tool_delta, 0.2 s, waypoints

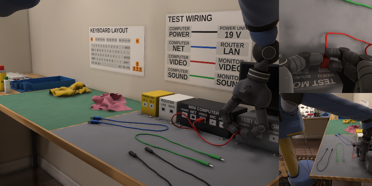R 311 303 864, -20 97 11, -68 -22 70, 8, tips 0 -17 158, 15 9 160, -15 18 161. Base. Camera 345, 0 20 98, 100 -1 0

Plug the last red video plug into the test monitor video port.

R491499499500500500492t500520488i500483490m500482490 B500500500
